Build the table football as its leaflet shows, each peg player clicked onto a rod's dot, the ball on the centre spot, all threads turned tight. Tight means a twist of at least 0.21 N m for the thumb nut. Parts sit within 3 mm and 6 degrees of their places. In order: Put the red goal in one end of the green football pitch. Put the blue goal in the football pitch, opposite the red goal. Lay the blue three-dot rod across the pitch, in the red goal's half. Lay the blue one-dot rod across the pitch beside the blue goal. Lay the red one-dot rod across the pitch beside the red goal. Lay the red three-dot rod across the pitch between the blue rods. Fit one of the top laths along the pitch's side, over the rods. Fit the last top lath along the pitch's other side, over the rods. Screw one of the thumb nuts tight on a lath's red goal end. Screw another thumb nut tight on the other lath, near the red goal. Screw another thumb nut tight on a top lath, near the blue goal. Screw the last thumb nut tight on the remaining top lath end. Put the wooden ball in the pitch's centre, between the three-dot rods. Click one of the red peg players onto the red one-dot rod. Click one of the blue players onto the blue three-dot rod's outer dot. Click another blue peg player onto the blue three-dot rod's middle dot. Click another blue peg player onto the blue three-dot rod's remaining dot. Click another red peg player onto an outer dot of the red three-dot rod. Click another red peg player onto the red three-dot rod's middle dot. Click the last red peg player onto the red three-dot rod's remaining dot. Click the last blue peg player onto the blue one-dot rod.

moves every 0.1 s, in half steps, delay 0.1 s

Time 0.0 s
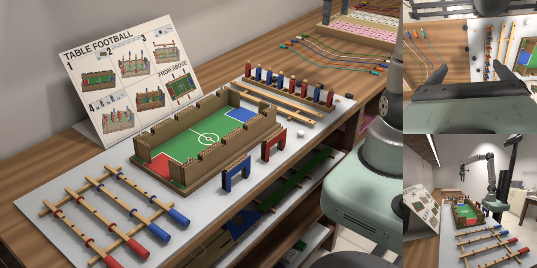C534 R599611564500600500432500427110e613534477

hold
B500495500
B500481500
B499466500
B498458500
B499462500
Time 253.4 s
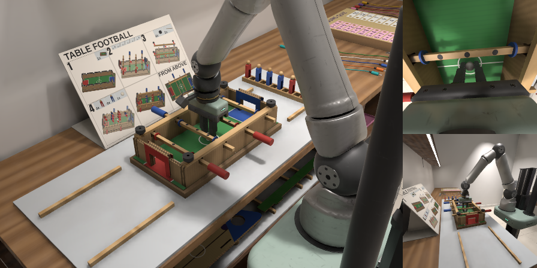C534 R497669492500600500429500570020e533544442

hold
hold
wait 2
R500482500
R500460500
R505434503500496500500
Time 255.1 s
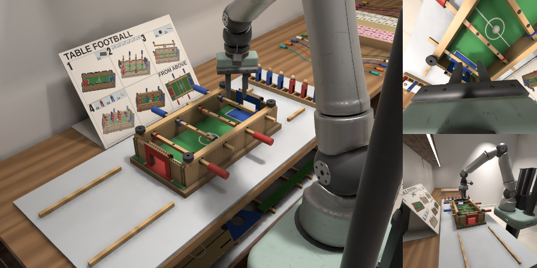C534 R518646509500600500400500499033e549539438

hold
B500499500
B500492500
B500478500
B499464500
B499452500
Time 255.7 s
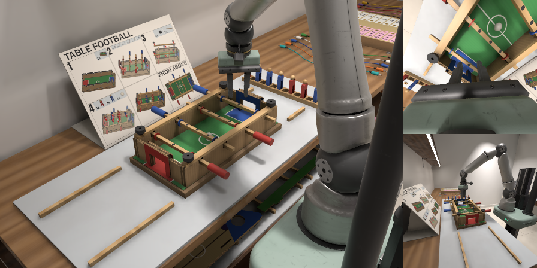C534 R521646512500600501400500499033e551539441

B499445499
B498442499
B499445500
B499451500
B499461500
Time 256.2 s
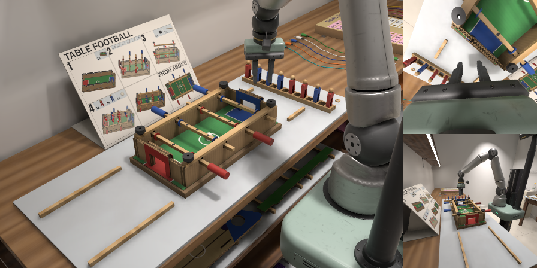C534 R542646533500600501400500499033e572539462

B500474500
B499489500
hold
hold
hold
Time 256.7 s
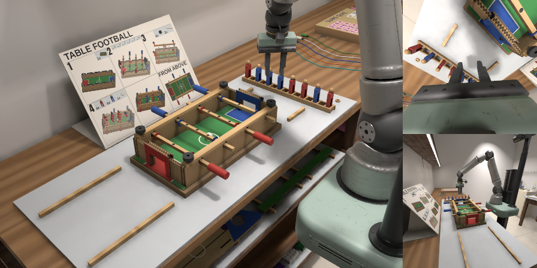C534 R550646541500600501400500499033e580539471

hold
hold
R512504510500486500500
R526506523500468500500
R542512538500450500500
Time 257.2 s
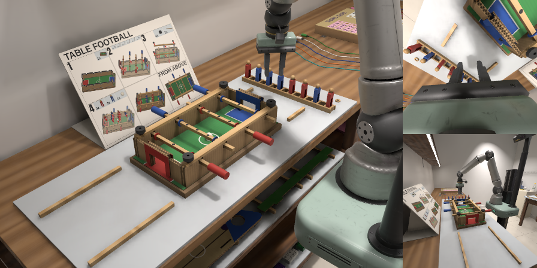C534 R551646542500600501400500495033e580539471

R556514549500434500500
R562516554500430500500
R558516550500432500500
R544512540502446498500
R530506526502464500500
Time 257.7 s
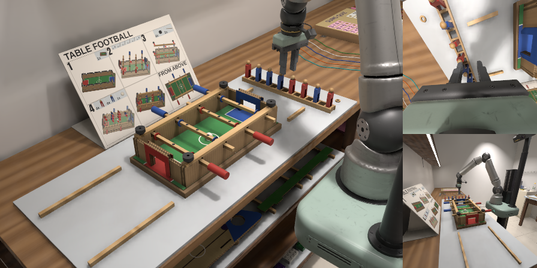C534 R565650555499600500419499441033e585543481

R514504512500482500500
R505502505500494500500
hold
hold
hold
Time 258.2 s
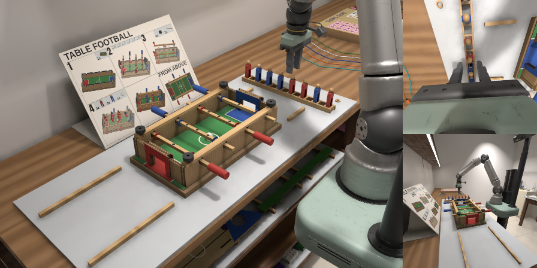C534 R569651558500600500431500428033e587544484

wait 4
R498500498
hold
hold
hold
R502516498
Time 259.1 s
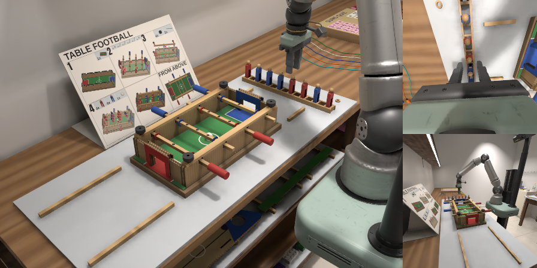C534 R569651558500600500431500428033e587544483

R502534498
R502546498500502500500
R500548498
R500538500
R500526500
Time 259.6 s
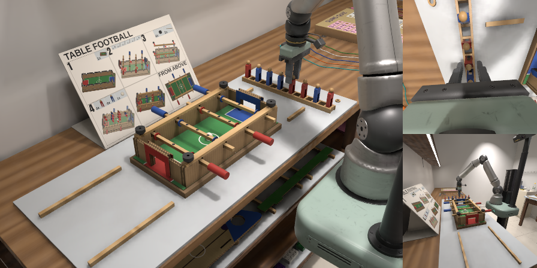C534 R569661558500600500430500429033e586546487

R500514500
hold
hold
R502498500500500500467
hold
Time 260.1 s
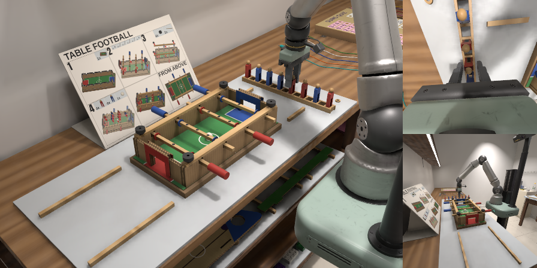C534 R569664558500600500430500429031e586548489

hold
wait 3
R498482498
R495458497
R488428490
R481410483
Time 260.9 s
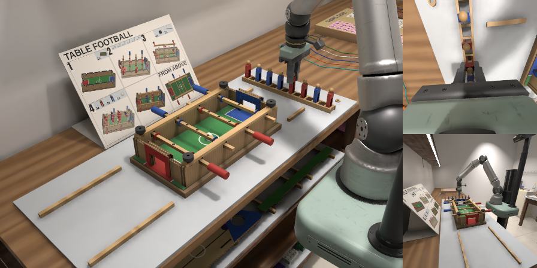C534 R569661558500600501430501429019e586546487

R465406467
R444416449
R427442432
R418466423
R414486420
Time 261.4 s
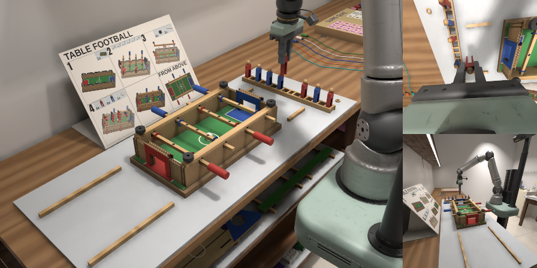C534 R557637546500600501430500429019e585538470

R411496416
R411502416
R411502418
R411502418
R411502418
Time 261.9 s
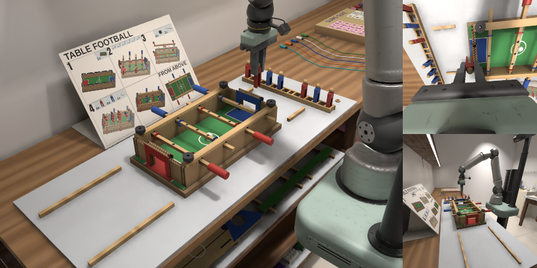C534 R533635523500600501430500429019e582535459

R411502418
R411502418
R411500418
R411502418
R413502418
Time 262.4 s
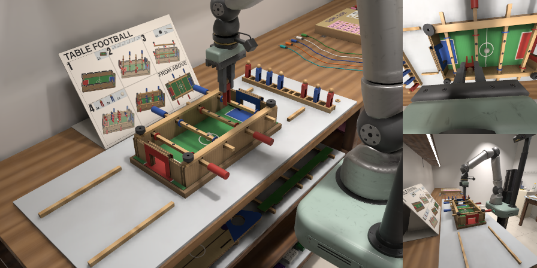C534 R511636503500600501430501429019e576536456

R411502416
R411502416e453516513
R413502418
R418504425
R430510433
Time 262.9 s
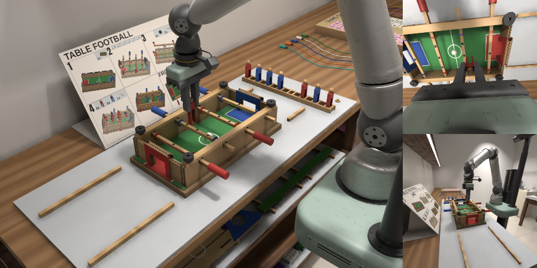C534 R484636478500600501430501429019e564539458

R455522458
R481530481
R495522497
hold
hold
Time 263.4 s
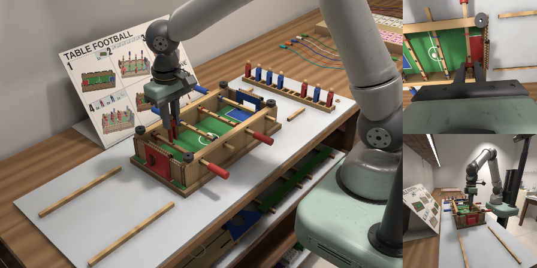C534 R474642468500600500430500429019e555543459

hold
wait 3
R500504502
R501510504
R500524502
R500538500
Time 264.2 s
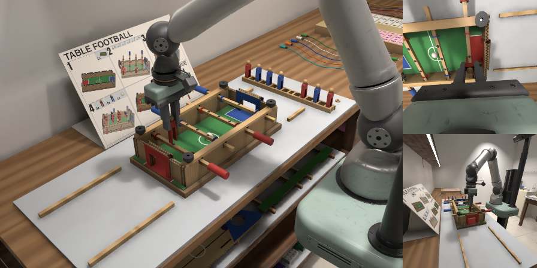C534 R474643468500600500430500429019e554543460

R500546500
R502548500
R500540500
R500530500
R500524500
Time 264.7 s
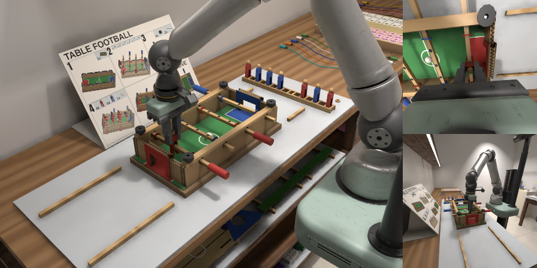C534 R474654468500600500430500429019e550546462

R500518500
R500516500
R500514500
R500504500
R500492500
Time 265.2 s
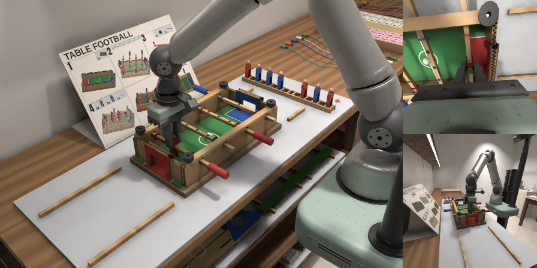C534 R474656468500600501430500429019e549547462

R500490500
hold
hold
hold
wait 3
R500504498
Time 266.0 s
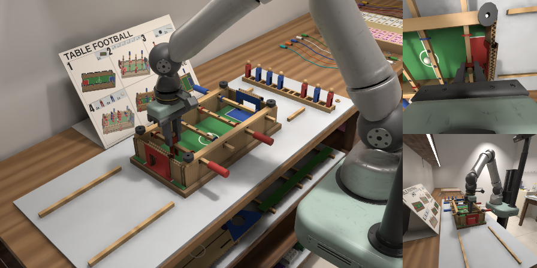C534 R474655468500600501430500429019e549547462

R499508496
R500508498
R500504500500500500511
hold
hold
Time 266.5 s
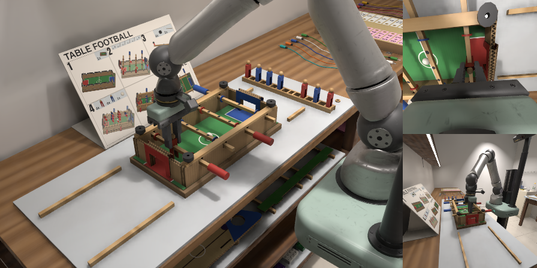C534 R474656468500600501430500429030e549547462

hold
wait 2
R500480500
R500458500
R505434505
R514422516
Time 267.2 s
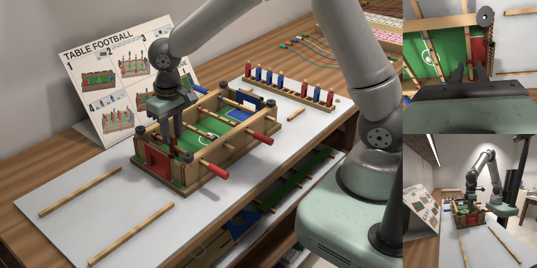C534 R474650468500600501430500429030e551546461

R541440545
R565472573
R577496588
R579504588
R578506590
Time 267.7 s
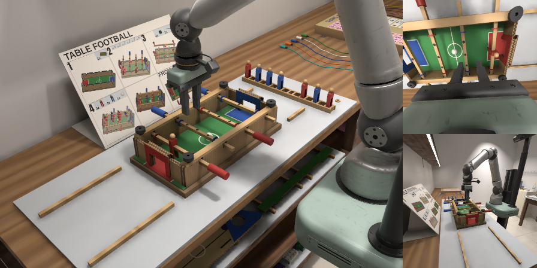C534 R488640484499600500430500429030e564540460

R580508589
R579508588
R577506588
R577506588
R577506588500500498503e524502527
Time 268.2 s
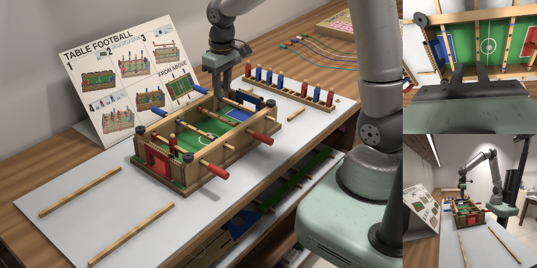C534 R510642509499600500430500429030e573538462

R580506589
R580506589
R577508588
R578508590
R579506588
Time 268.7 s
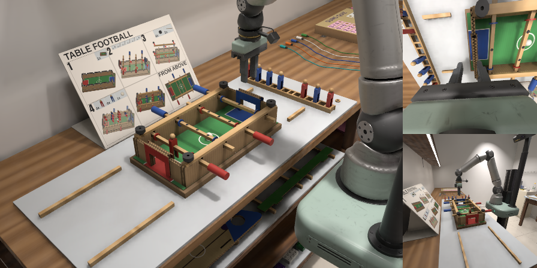C534 R531644534500600500430500429033e578539470

R579506588
R577506588
R575508588
R572512580
R562518568502498500500
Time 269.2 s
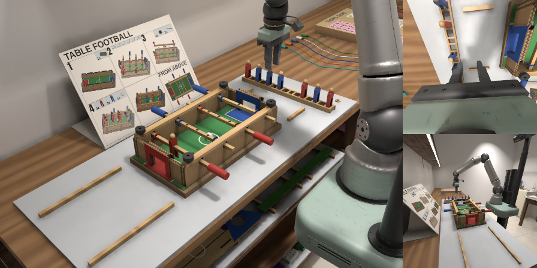C534 R551645555500600500430500429033e583544482

R541524547
R520528525
R507518509
R502506502
hold
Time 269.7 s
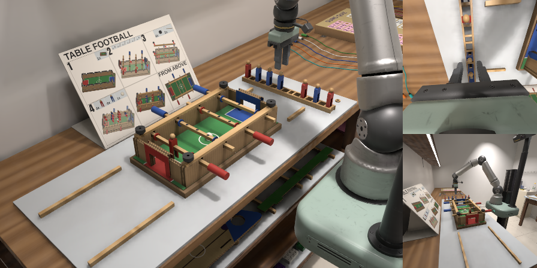C534 R561651566500600500431500428033e585549491

hold
hold
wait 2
R500516500
R500534498
R502546498498502500500
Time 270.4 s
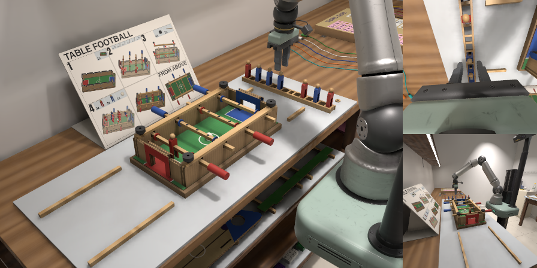C534 R561653566500600501431500428033e585549491

R502548498
R500540500500500500500
R500526500
R502512500
hold
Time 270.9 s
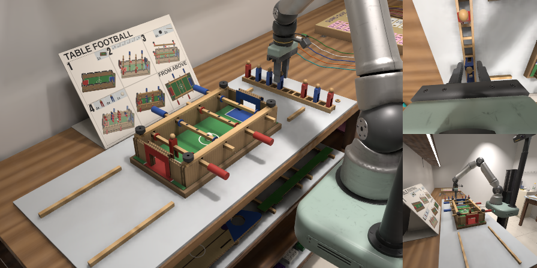C534 R561663566500600500430500428033e584552496

R500500500
R500500500500500500467
hold
hold
hold
hold
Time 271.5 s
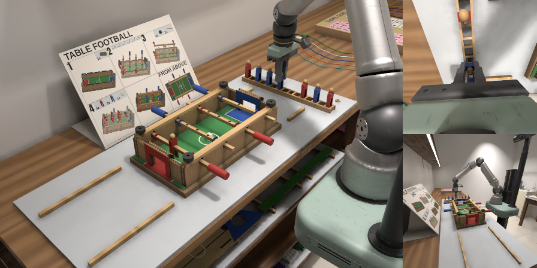C534 R561663566500600500430500428019e584552496

hold
R498480500
R498456498
R491428491
R479410481
R460406461
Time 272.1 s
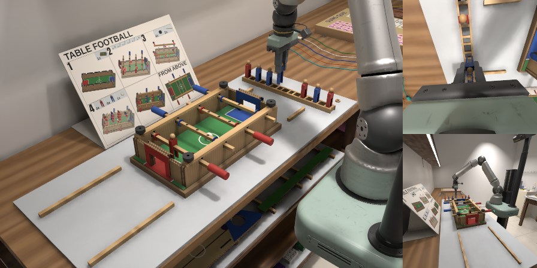C534 R559652565500600500430500428019e585549491

R441416444
R425442430
R416468421e489478451
R413488416e488484459
R411498416
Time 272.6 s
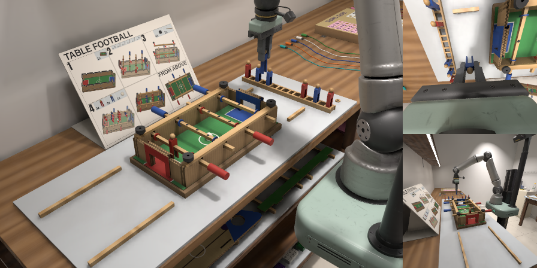C534 R541635547500600500430501428019e582541476

R409502414
R409502414
R411502414
R411502414
R411502414
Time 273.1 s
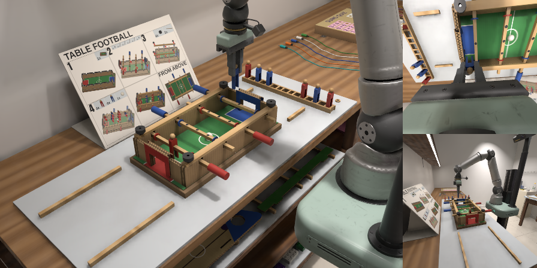C534 R516636523500600500430500428019e576539467

R409502414
R409502416
R411502418
R418508421
R427512430
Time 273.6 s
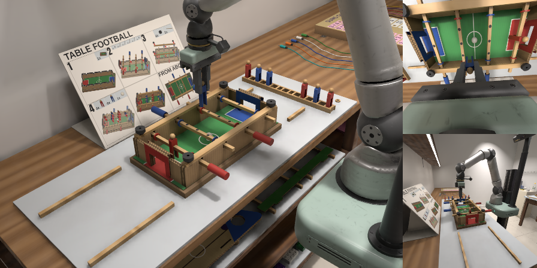C534 R494636502500600500430500428019e567540465

R451522453
R472528476
R491520491
hold
hold
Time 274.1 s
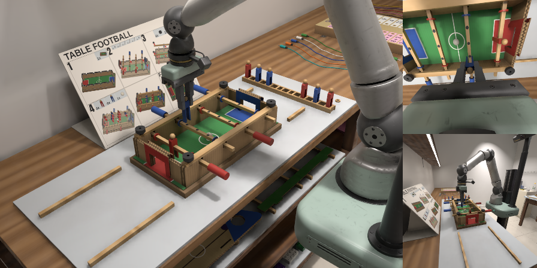C534 R482641491500600500430500428019e559543465

R500500500
hold
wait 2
R500518500
R500540500
R500552500
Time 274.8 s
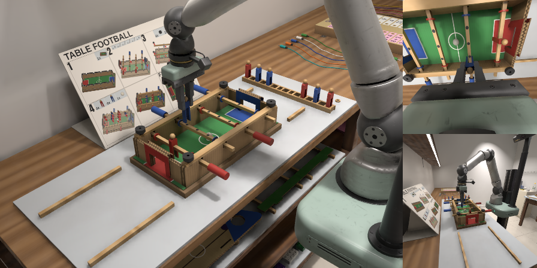C534 R482643491500600500430500428019e559543465

R500552502
R500544502e486514518
R500534500e492510515
R500526500
R498520498
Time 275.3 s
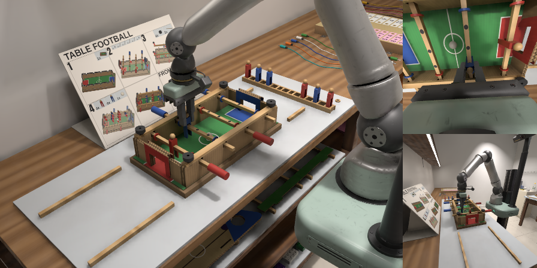C534 R482655491500600500430500428019e555547470

R500518498
R500516498
R500504498
R500494498
R500492498
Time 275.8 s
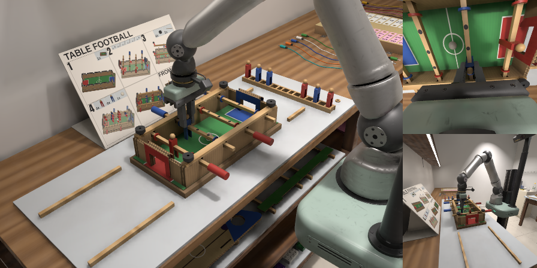C534 R482656491500600500430500428019e554547470

hold
hold
hold
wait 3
R500502500
R500506500
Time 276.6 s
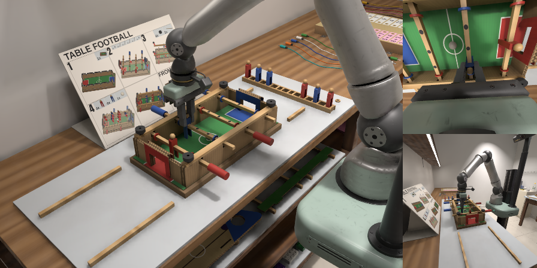C534 R482655491500600500430500428019e555546469

hold
R500500500500502500511
hold
hold
hold
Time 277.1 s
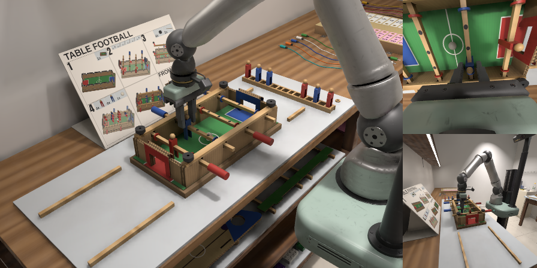C534 R482656491500600500430500429030e555547470

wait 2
R500482500
R500460502
R505434507
R515424518
R541446547
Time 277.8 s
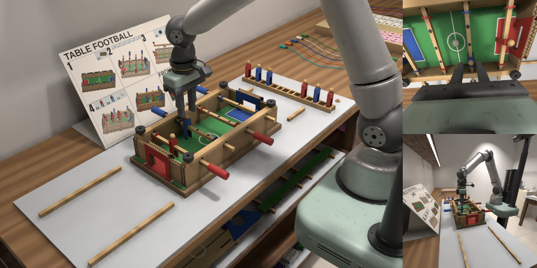C534 R483645492500600500430500429030e558544467

R566480577
R576502592
R576512590500498500500
R576514592
R578514592500500500503
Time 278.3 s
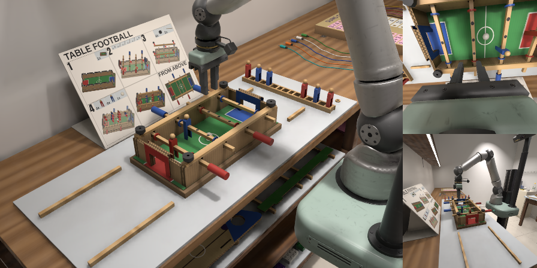C534 R501642514500600500430500428030e568541469

R578514590
R576514590
R576514592
R576514592e524514543
R578514590e525518545
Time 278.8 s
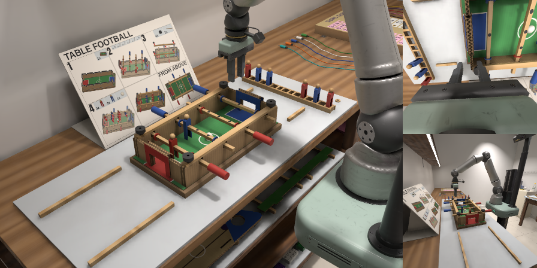C534 R520645536500600500430499428033e574543477

R578514592e523520545
R576514590e521524547
R576514590e523526549
R569514583
R561512574
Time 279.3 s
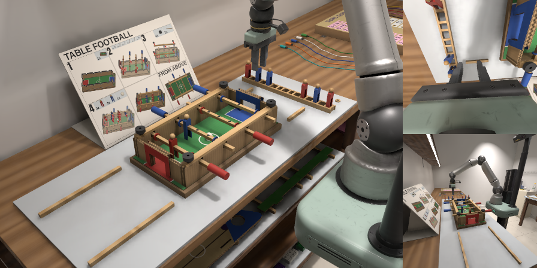C534 R543649564500600499430499428033e580549491

R547508556
R532504538
R515502518
hold
hold
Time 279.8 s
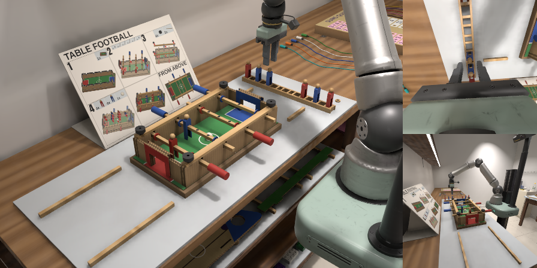C534 R552651575500600500430499428033e584555499

hold
hold
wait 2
R502516498
R502534498
R500546500
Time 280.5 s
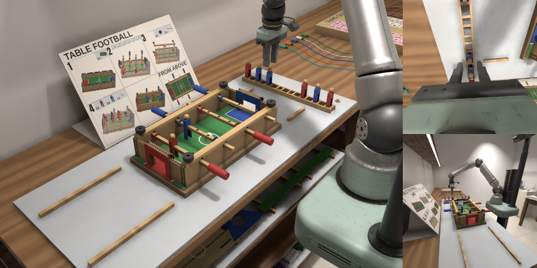C534 R552652574500600500430500428033e583555499

R500548500
R500540500
R500528500
R500512500
hold
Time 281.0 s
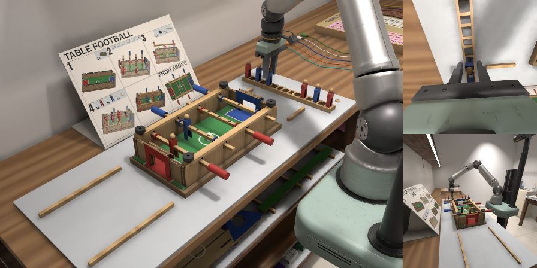C534 R552664574500600500430500428033e582558503

hold
R500500500500500500467
hold
hold
hold
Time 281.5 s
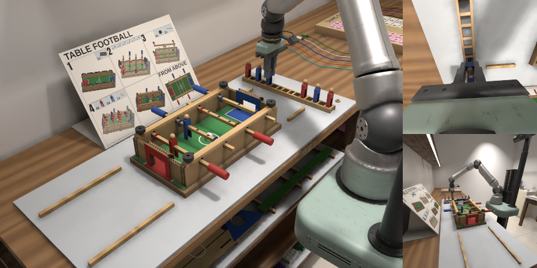C534 R552663574500600500430500428019e582558503

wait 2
R500480500
R497454496
R492426487
R484408476
R467406456
